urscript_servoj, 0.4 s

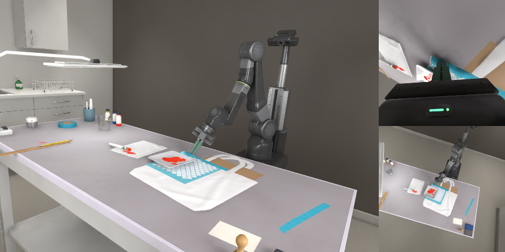R joints 23 27 126 -95 11 51, 440 -200 28, 34 -35 -87, -23 87 -44, 2. Torso joints 453. Camera 1458 490 450, -79 -57 -23, -59 80 7
servoj([0.3993, 0.4763, 2.2034, -1.6568, 0.1886, 0.8954])
rq_move(251)
set_torso([0.453])

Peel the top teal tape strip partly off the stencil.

servoj([0.3966, 0.4626, 2.2449, -1.9302, 0.2007, 1.1650])
rq_move(255)
